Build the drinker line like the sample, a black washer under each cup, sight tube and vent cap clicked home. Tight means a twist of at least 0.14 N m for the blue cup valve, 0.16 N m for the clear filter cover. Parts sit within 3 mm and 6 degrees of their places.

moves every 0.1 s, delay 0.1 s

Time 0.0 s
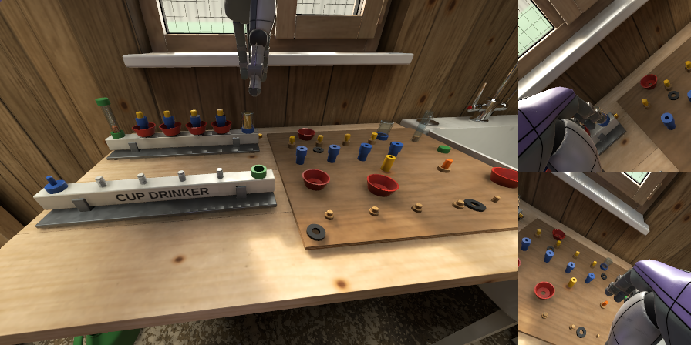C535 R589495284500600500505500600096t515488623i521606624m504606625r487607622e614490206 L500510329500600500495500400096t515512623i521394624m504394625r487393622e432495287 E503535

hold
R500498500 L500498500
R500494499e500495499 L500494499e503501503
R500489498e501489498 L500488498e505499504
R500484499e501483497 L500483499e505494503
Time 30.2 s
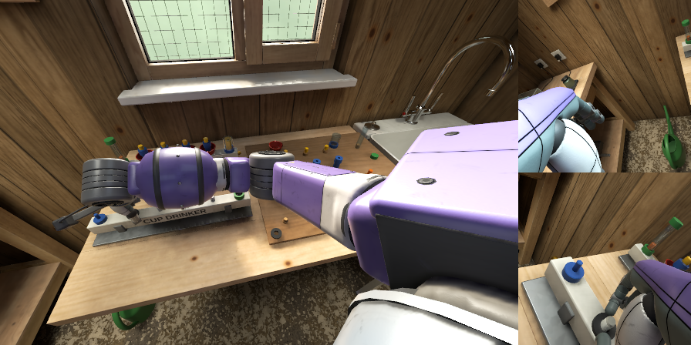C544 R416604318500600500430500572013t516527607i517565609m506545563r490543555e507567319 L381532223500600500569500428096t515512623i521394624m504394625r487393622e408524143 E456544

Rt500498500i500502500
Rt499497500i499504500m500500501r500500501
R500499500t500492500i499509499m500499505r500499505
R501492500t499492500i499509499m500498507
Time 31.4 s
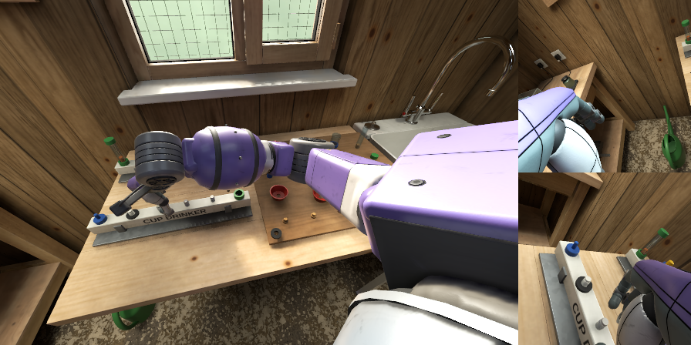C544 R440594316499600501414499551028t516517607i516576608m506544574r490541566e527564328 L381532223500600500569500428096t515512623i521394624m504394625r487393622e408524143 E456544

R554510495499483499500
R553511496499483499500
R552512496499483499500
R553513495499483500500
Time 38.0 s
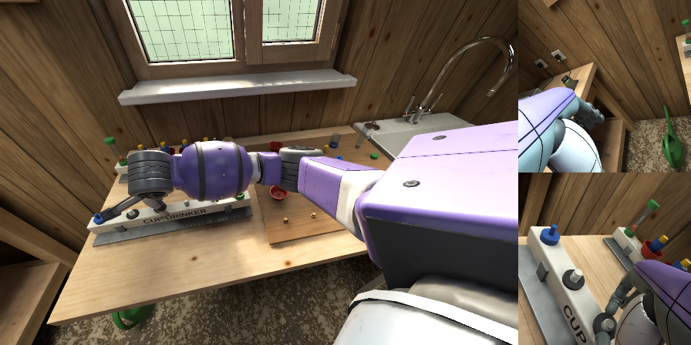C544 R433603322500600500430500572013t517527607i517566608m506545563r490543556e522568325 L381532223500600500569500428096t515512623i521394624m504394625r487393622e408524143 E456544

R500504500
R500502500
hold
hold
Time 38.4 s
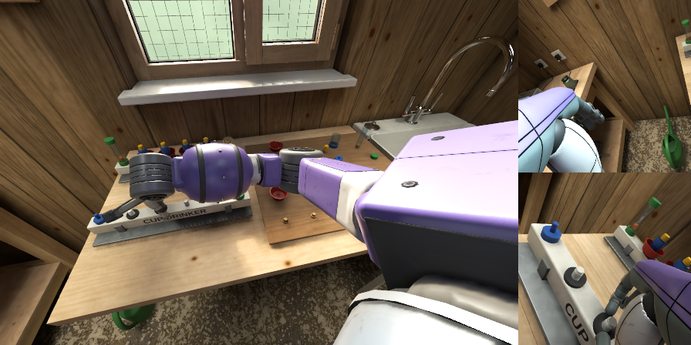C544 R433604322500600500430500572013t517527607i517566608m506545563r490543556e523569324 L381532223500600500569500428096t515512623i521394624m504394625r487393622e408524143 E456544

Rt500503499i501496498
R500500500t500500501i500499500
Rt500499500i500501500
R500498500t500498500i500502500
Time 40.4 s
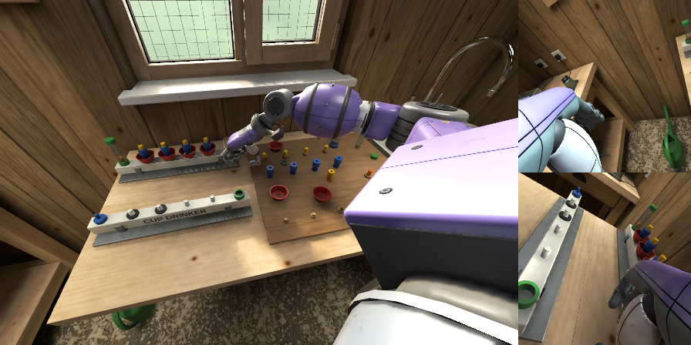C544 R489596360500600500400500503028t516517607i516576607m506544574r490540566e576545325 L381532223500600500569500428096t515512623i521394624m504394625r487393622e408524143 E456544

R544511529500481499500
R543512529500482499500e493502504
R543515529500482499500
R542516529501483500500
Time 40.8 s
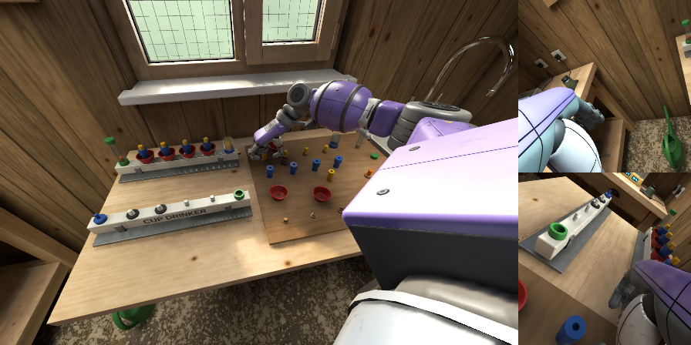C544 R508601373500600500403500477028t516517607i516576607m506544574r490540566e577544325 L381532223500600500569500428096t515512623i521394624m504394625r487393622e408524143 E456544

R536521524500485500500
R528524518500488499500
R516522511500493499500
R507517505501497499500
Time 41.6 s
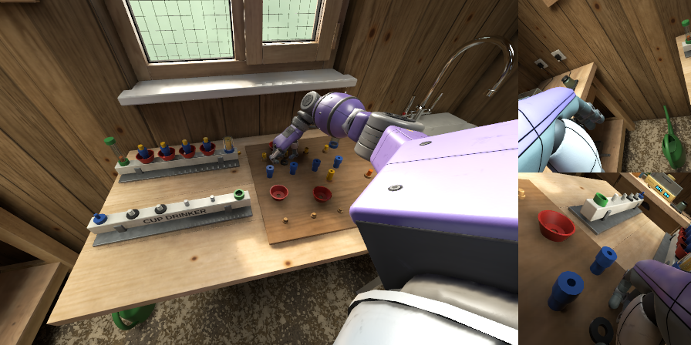C544 R523613383499600500410499457028t516517607i516576607m506544574r490540566e565552329 L381532223500600500569500428096t515512623i521394624m504394625r487393622e408524143 E456544

Rt501504499i500497500
R501503501t502509499i501492500
R501506502t501508500i500496500
R501507501t500502500m500500499r500500499
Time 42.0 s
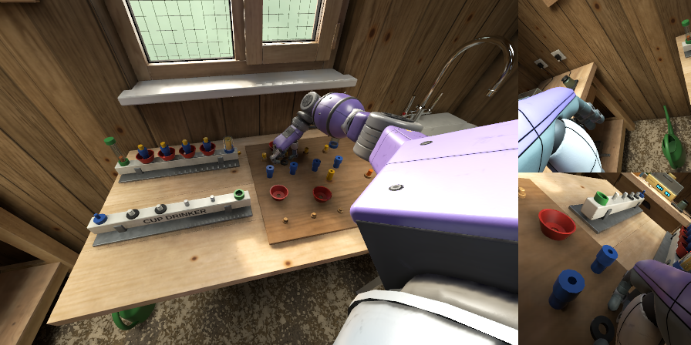C544 R523614383500600500410500457020t517522606i517572607m506544574r490540566e564552329 L381532223500600500569500428096t515512623i521394624m504394625r487393622e408524143 E456544

R500506500t499497500i500499500m500499500r500500501
R500504500t500501500i500495500m500499500
Rm500500501r500500501
hold
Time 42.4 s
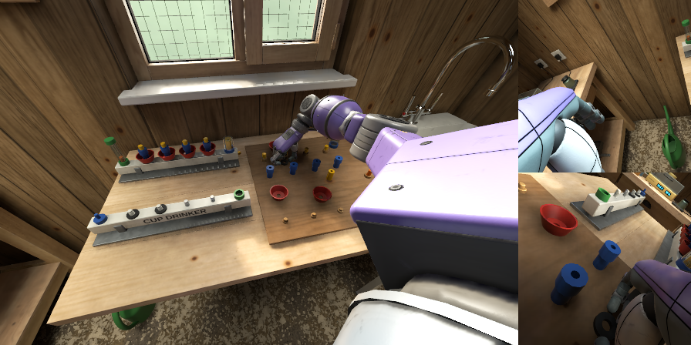C544 R523616383500600500410500457017t517523606i517569607m506543574r490540566e563553329 L381532223500600500569500428096t515512623i521394624m504394625r487393622e408524143 E456544

Rt501504500i500497501
Ri501496501
hold
Rt500500499i500499499m500500499r500500499
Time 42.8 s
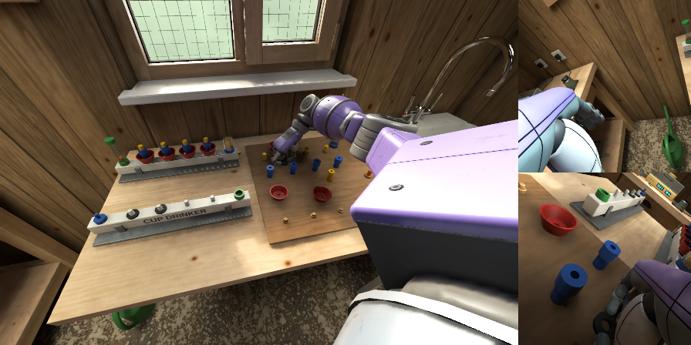C544 R523616383500600500410500457013t517526607i518566608m506543575r490540566e563553329 L381532223500600500569500428096t515512623i521394624m504394625r487393622e408524143 E456544

Rt500502498i500497498m500500497r500500497
R501500500t500505498i500495498
R500492500m500500497r500500497
R498483499500501500500t500506498i501494498m500500497r500500497
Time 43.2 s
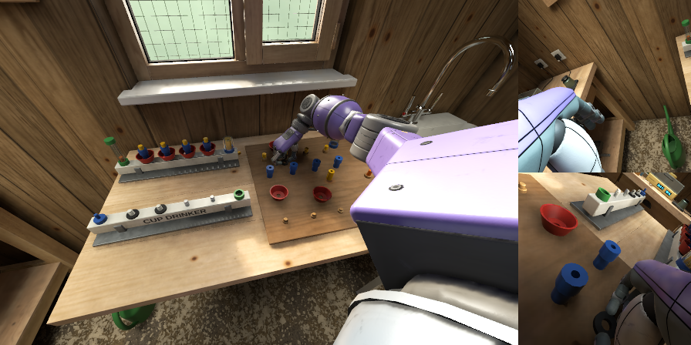C544 R523616383500600500410500457013t517527606i517566607m506543572r490540564e563553329 L381532223500600500569500428096t515512623i521394624m504394625r487393622e408524143 E456544

R492474494500504500500i501493498m500500497r500500497
R485469489500507500500m500500497r500500497
R477470482500511500500
R469475476500515500500m500500497r500501497
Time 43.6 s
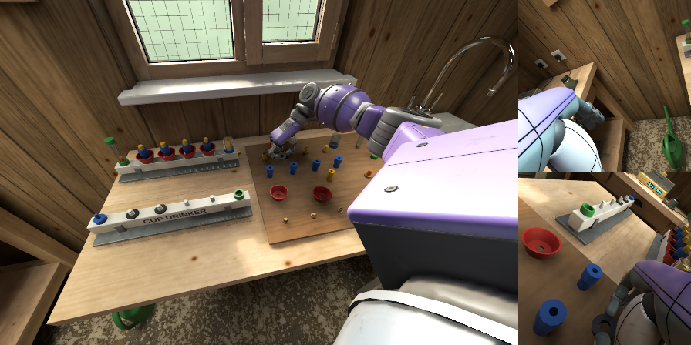C544 R519604380501600500407501464012t517527607i517565608m506544568r490540560e570549328 L381532223500600500569500428096t515512623i521394624m504394625r487393622e408524143 E456544

R464481472500517501500e524481491
R463487471500518501500m500500497r500501498
R462491470500519501500
R463493471500518501500m500501497r500501498
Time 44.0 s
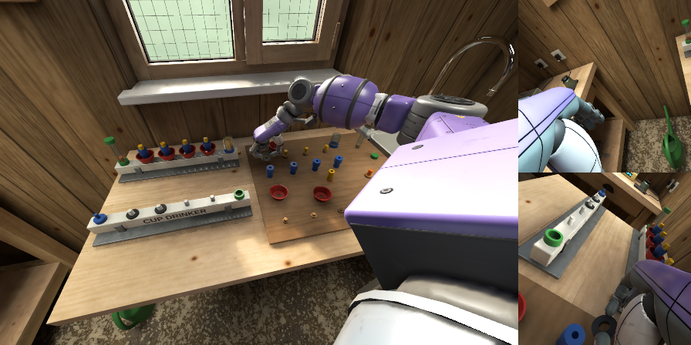C544 R504597368501600501401501488012t517527607i517565608m506544565r490541558e580541324 L381532223500600500569500428096t515512623i521394624m504394625r487393622e408524143 E456544

R462494471499519501500
R462496471499519501500
R463497471500518501500r500501499
R462497471500519501500
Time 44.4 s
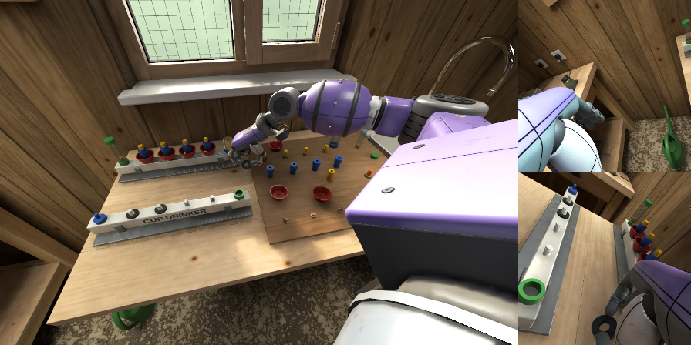C544 R488594355500600500401500516013t517527607i517565608m506545563r490542556e580541324 L381532223500600500569500428096t515512623i521394624m504394625r487393622e408524143 E456544

R462499471500519500500
R462500471500519500500
R463500472500519500500
R463500472500519501500
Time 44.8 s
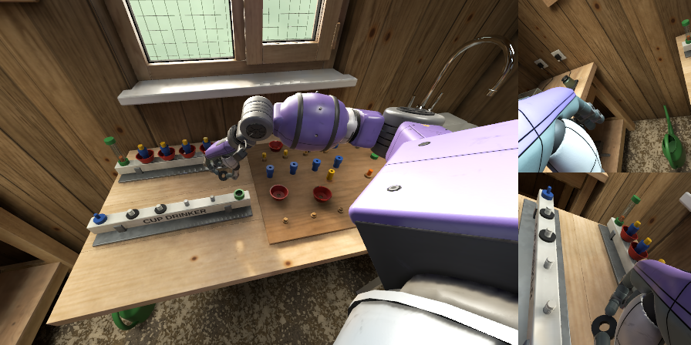C544 R472594343501600500409501542013t517527607i517565608m506545563r490543555e571548327 L381532223500600500569500428096t515512623i521394624m504394625r487393622e408524143 E456544

R463501472500518501500
R465503473500517500500e451521503
R468505476500516500500e453518500
R475507481501513500500i501492496e461516498
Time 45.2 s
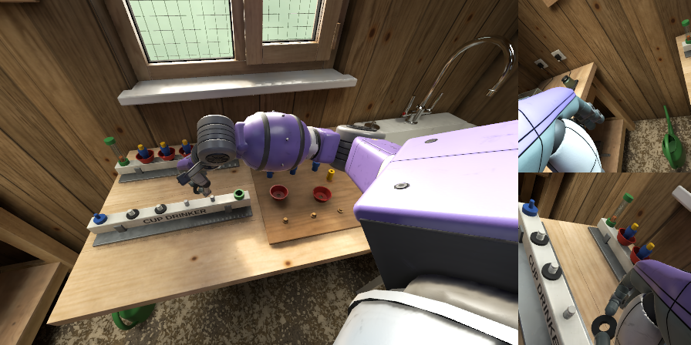C544 R456595331500600500423500564013t517527607i517565608m506545563r490543555e551559330 L381532223500600500569500428096t515512623i521394624m504394625r487393622e408525143 E456544

R484510487500508500500e475513496
R492509493500504500500
R497506497
hold
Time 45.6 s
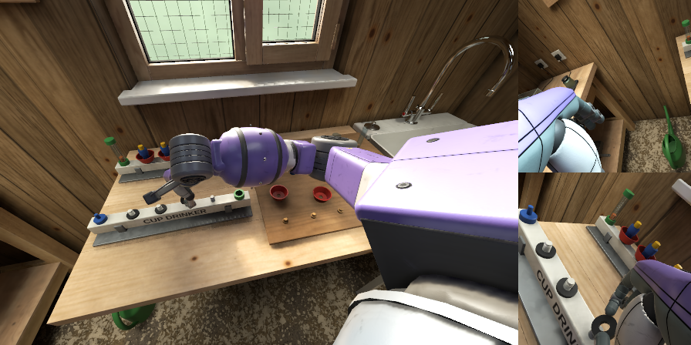C544 R450599326500600500431500572013t517527607i517565608m506545563r490543555e540564329 L381532223500600500569500428096t515512623i521394624m504394625r487393622e408524143 E456544

hold
hold
hold
R500501501
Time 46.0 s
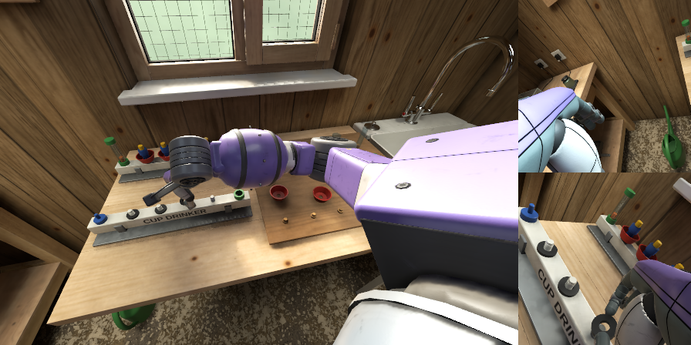C544 R450599326500600500431500572013t517527607i517565608m506545563r490543555e539565329 L381532223500600500569500428096t515512623i521394624m504394625r487393622e408524143 E456544

R500503501
R500504500
R500505500
R500505500
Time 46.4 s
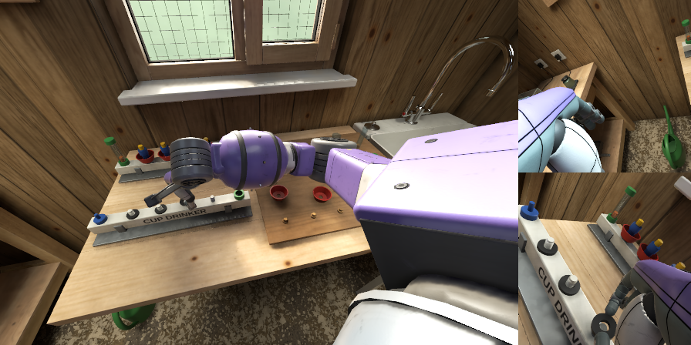C544 R450600326500600500431500572013t517527607i517565608m506545563r490543555e540565328 L381532223500600500569500428096t515512623i521394624m504394625r487393622e408524143 E456544

R500505500
R500505500
R499506500
R499506500
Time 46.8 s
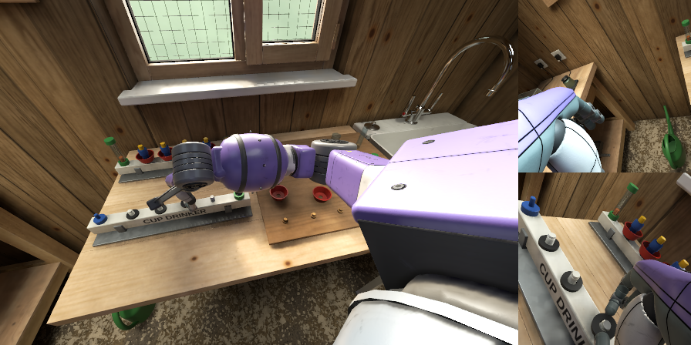C544 R450602326500600500431500572013t517527607i517565608m506545563r490543555e540566328 L381532223500600500569500428096t515512623i521394624m504394625r487393622e408524143 E456544

R500505500
R500506500
R500505500
hold
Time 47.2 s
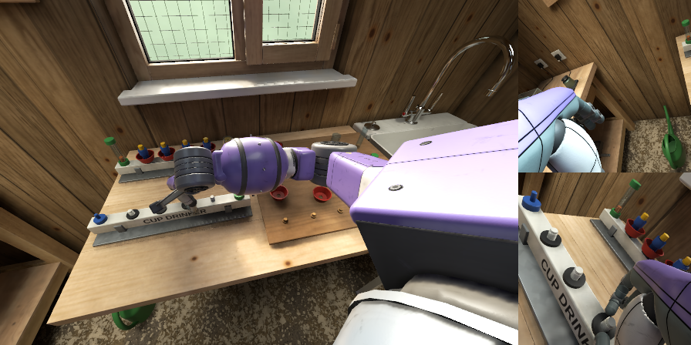C544 R450605326500600500430500572013t517527607i517565608m506545563r490543555e541567327 L381532223500600500569500428096t515512623i521394624m504394625r487393622e408524143 E456544

R500500500
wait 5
Rt500503499i501496499
R500499500t500501500i500499500
Rt500499500i500501500
R500498500t500498500i500502500
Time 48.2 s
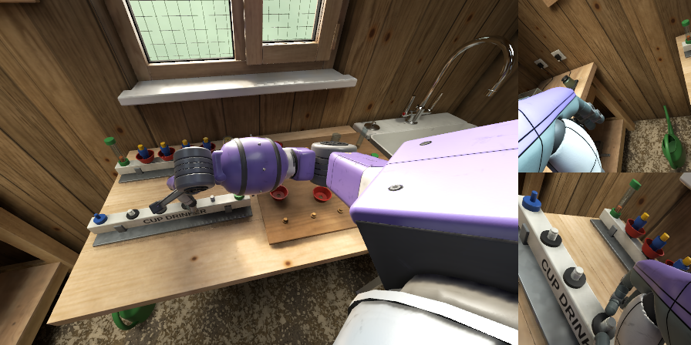C544 R450604326500600500431500572013t517527607i518565608m506545563r490543555e540567327 L381532223500600500569500428096t515512623i521394624m504394625r487393622e408524143 E456544

R502491501t500497500i500503500
R506483502t499493500i499507500m500499504r500499504
R518480504t498492500i498509500m500498507r500499505
R530480508i499508500m500499509r500500507
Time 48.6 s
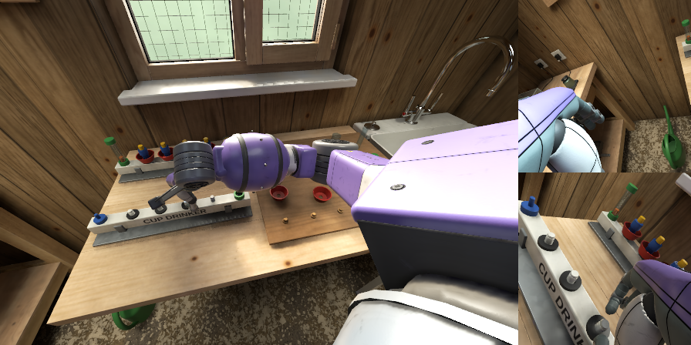C544 R451601326500600500430500572018t517523607i517569608m506544563r490542556e541565328 L381532223500600500569500428096t515512623i521394624m504394625r487393622e408524143 E456544

R543485510t500497500r500499506
R551490511500499500500t500499499m500501504r500499505
R554495511m500501502
R555499511m500500502r500499502
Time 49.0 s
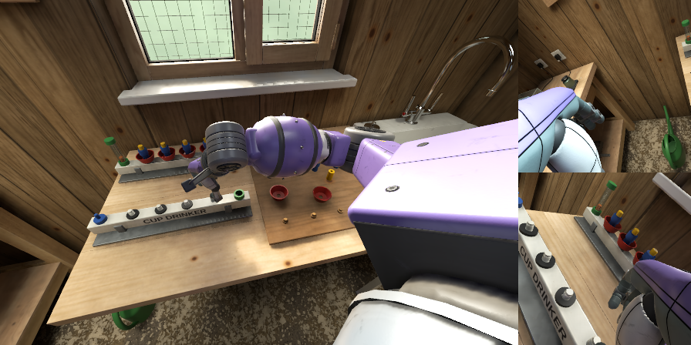C544 R468594330500600500430499572028t516517607i516577608m506543572r490541564e559558329 L381532223500600500569500428096t515512623i521394624m504394625r487393622e408524143 E456544

R555502510499499499500
R555503509
R557504508500499500500
R557505507
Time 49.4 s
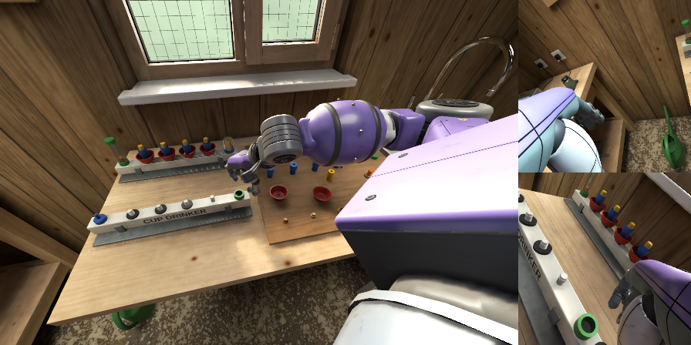C544 R492594335500600500429500571027t516518606i516577608m506543574r490540566e585539321 L381532223500600500569500428096t515512623i521394624m504394625r487393622e408524143 E456544

R556506506e529440465
R555506505
R557507504500499500500
R556508502
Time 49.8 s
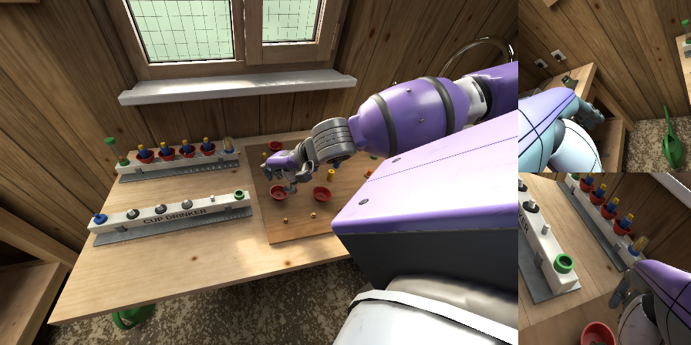C544 R516597337500600500429500570027t516518606i516577608m506543574r490540566e599513306 L381532223500600500569500428096t515512623i521394624m504394625r487393622e408524143 E456544

R555509501
R554509500499499500500
R554509499
R557509498
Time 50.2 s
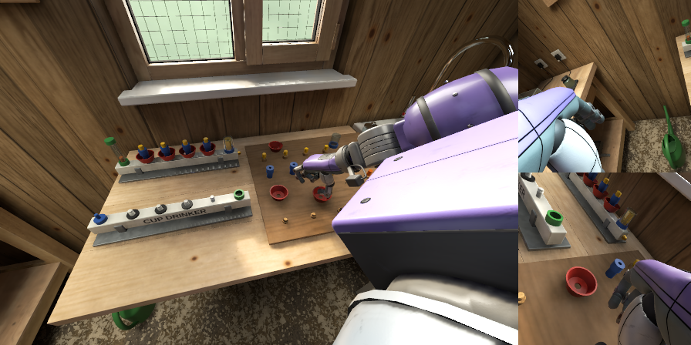C544 R540601338500600500427500569027t516518606i516577608m506543574r490540566e602500293 L381532223500600500569500428096t515512623i521394624m504394625r487393622e408524143 E456544

R555510497500499499500
R554510496
R555511495500499500500
R553511495
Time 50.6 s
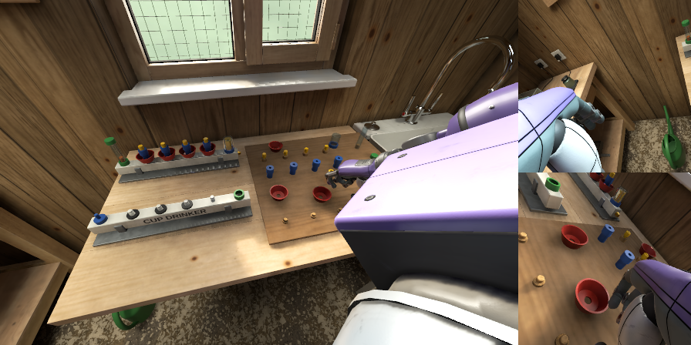C544 R564605337500600500427500568027t516518606i516577608m506543574r490540566e605497285 L381532223500600500569500428096t515512623i521394624m504394625r487393622e408524143 E456544

R547513494
R541514494
R526513496
R515512498500499499500
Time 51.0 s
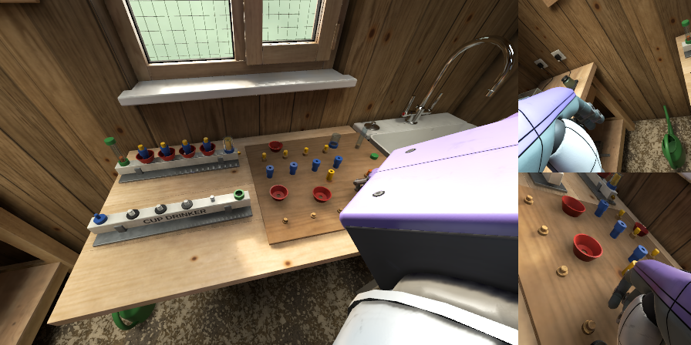C544 R585610334499600500426499568027t516518606i516577608m506543574r490540566e607500282 L381532223500600500569500428096t515512623i521394624m504394625r487393622e408524143 E456544

R506508500
hold
R500500500
hold
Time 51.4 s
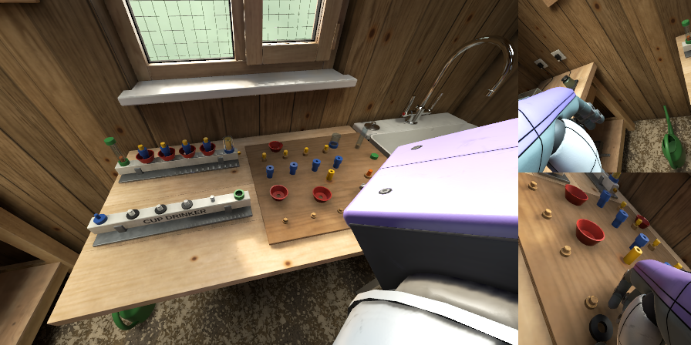C544 R589614334500600500426500567027t516518606i516577608m506543574r490540566e608502282 L381532223500600500569500428096t515512623i521394624m504394625r487393622e408524143 E456544

R500500500t500503500i500497500
R500503500t501508500i501491500
R499506500i500496499
R499507500t501502500i501498499m500500499r500500499
R500506500t500497500i500498500m500501500r500500501
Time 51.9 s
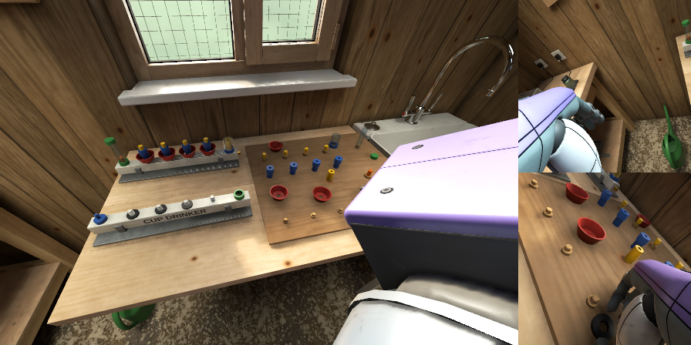C544 R589615334500600500426500567018t516523606i517570608m506543574r490540566e609503283 L381532223500600500569500428096t515512623i521394624m504394625r487393622e408524143 E456544

R500503500t500502500i500495500
Rm500500501r500500501
Ri501496501
Rt501503500
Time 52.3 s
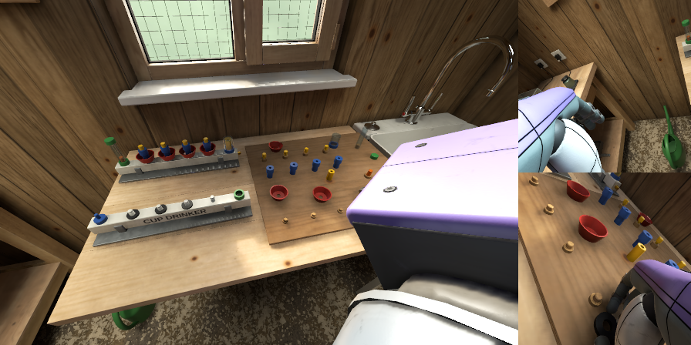C544 R589616334500600500426500567016t516525606i517567607m506544574r490540567e609505283 L381532223500600500569500428096t515512623i521394624m504394625r487393622e408524143 E456544

Rt500499500i500499500
Rt500501499i500497499m500500498r500500498
Rt500504498i500495498m500500497r500500497
Ri501495498m500500497r500500497
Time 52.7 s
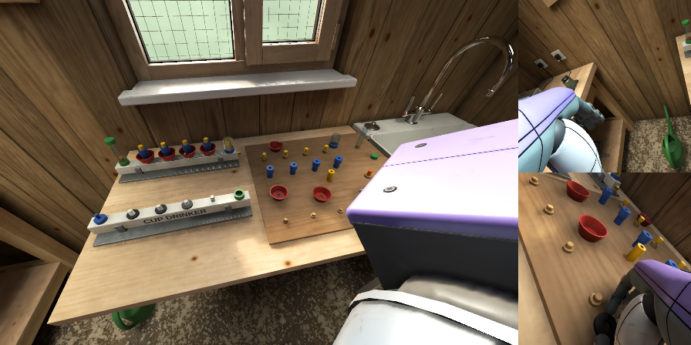C544 R589616334500600500426500567015t517525607i517566608m506543574r490540566e609505283 L381532223500600500569500428096t515512623i521394624m504394625r487393622e408524143 E456544

R500499500t501506498i501493498m500500497r500500497
R498493501m500500497r500500497
R494485502t500506498m500500497r500500497
R483478503i501493497m500500497r500500497
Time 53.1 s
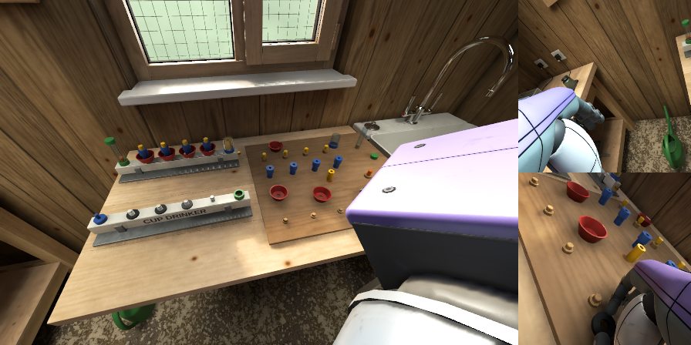C544 R588615334500600500426500567013t518527606i517565608m507544570r490540562e608503283 L381532223500600500569500428096t515512623i521394624m504394625r487393622e408524143 E456544

R471476505500501500500
R460479507m500500497r500501497
R452483508
R448487508500501500500m500500497r500501498
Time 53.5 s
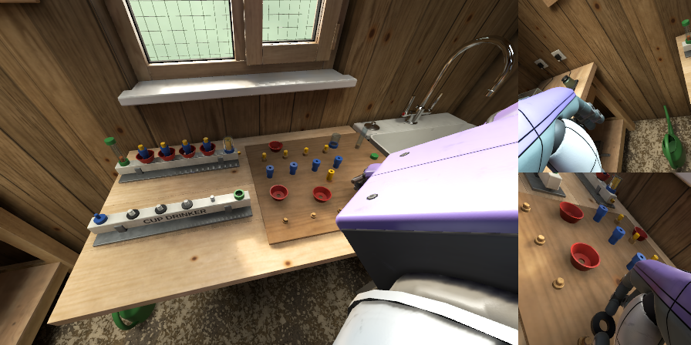C544 R577605336500600500426500568013t518527607i517565608m507544567r490540559e605495283 L381532223500600500569500428096t515512623i521394624m504394625r487393622e408524143 E456544

R445489507
R446491505500501501500m500501498r500501499
R447492504
R447494503500501501500
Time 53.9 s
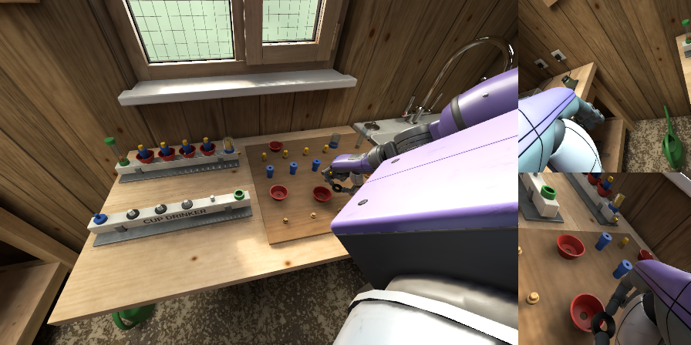C544 R554601339501600500427500569013t518527607i517565608m507544564r490541557e602494289 L381532223500600500569500428096t515512623i521394624m504394625r487393622e408524143 E456544

R445494502m500501499r500501499
R446494500500501500500
R444494499
R446495498
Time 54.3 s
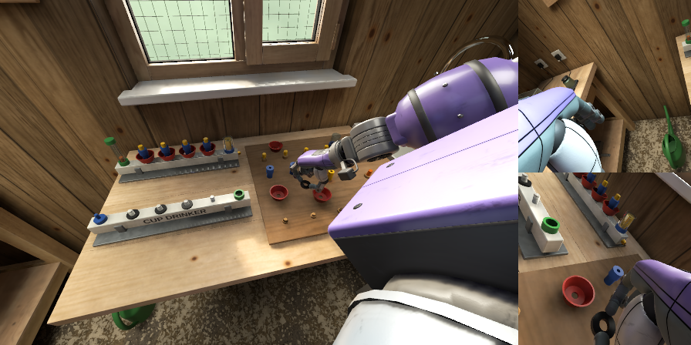C544 R530598339500600499428501570013t518527607i517565608m507545563r490543556e599501299 L381532223500600500569500428096t515512623i521394624m504394625r487393622e408524143 E456544

R446496497501501500500
R446497495
R447497494500501501500
R447498493500501501500
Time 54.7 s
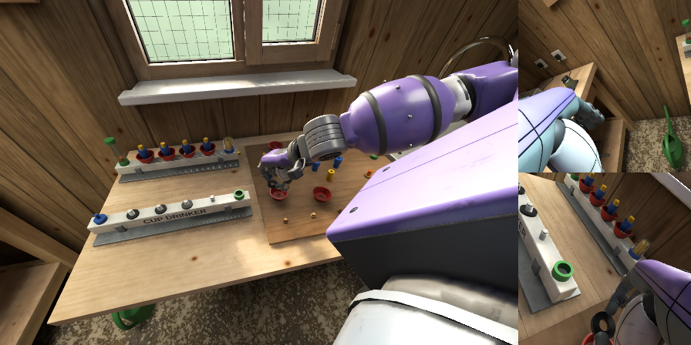C544 R507596338501600500429501570013t518527607i517565608m507545563r490543556e594520313 L381532223500600500569500428096t515512623i521394624m504394625r487393622e408524143 E456544

R446499492
R446500490501501500500
R449501488e443554515
R455504488e447538510
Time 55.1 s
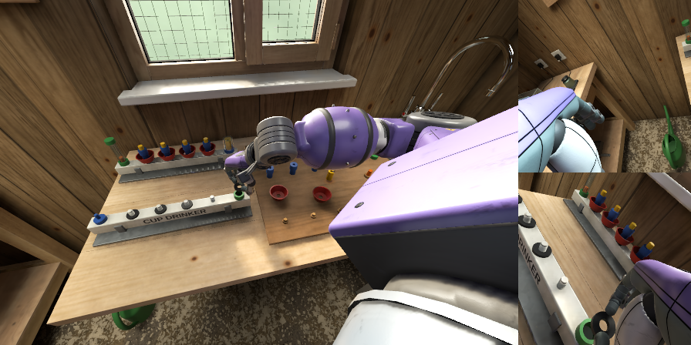C544 R484595334500600500430500571013t518527607i517565608m507545563r490543556e577551323 L381532223500600500569500428096t515512623i521394624m504394625r487393622e408524143 E456544

R464506491500501500500
R478508494
R488509496500500500500t498505498
R496506498
